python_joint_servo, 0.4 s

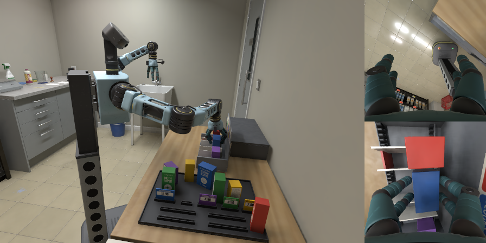R joints 71 53 -74 91 -105 77 -108, 564 -261 952, 23 8 -97, 80 -59 14, 47, tips 19 -32 131, 19 31 131, -19 31 131, -19 -31 131. L joints 144 73 -111 105 -67 116 -56, 381 360 1220, 0 0 -100, 0 -100 0, 112, tips 19 66 131, 19 -66 131, -19 -66 131, -19 66 131. Torso joints 733. Base. Camera -73 -1109 1431, 41 85 -34, 90 -42 4
right.servo_j([1.244, 0.922, -1.298, 1.586, -1.838, 1.343, -1.877])
right.gripper.move(0.047)
right.move_thumb(0.019, -0.032, 0.131)
right.move_index(0.019, 0.031, 0.131)
right.move_middle(-0.019, 0.031, 0.131)
right.move_ring(-0.019, -0.031, 0.131)
left.servo_j([2.509, 1.272, -1.937, 1.829, -1.162, 2.016, -0.970])
left.gripper.move(0.112)
left.move_thumb(0.019, 0.066, 0.131)
left.move_index(0.019, -0.066, 0.131)
left.move_middle(-0.019, -0.066, 0.131)
left.move_ring(-0.019, 0.066, 0.131)
torso.move(0.733)
base.move(0.000, 0.000, 0.000)

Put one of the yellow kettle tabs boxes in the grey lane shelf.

right.servo_j([1.318, 0.994, -1.250, 1.696, -1.785, 1.471, -1.797])
right.gripper.move(0.048)
right.move_thumb(0.019, -0.031, 0.131)
right.move_index(0.019, 0.032, 0.131)
right.move_middle(-0.019, 0.032, 0.131)
left.servo_j([2.510, 1.273, -1.936, 1.831, -1.162, 2.017, -0.970])
